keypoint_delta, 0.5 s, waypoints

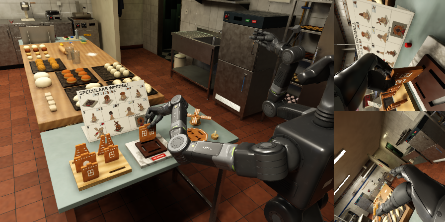R 434 197 1169, -88 -12 45, 46 -9 88, 96, tips 15 -12 123, 21 106 124, 4 106 125, -13 107 122, -28 104 102. L -75 672 1054, -58 73 -36, 52 0 -85, 5, tips 15 -34 125, 25 -53 126, 7 -55 125, -10 -43 56, -22 -41 51. Base. Camera 812, 2 48 88, 100 -4 0

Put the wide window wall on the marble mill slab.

R501500499500500501500500501 L497507501500503503504501493t503485496i497509497m499505497r500501500l500500500 B499499500
